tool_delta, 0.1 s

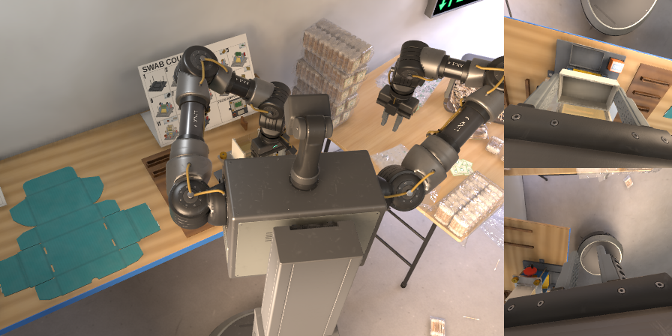R 492 1245 1230, 0 100 0, 80 0 -60, 29. L 125 1382 1170, -1 100 0, -87 -1 -50, 85. Base. Camera 1557, 4 77 64, 100 -5 0

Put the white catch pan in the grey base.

R500500500 L510495566501500500490 B500500500
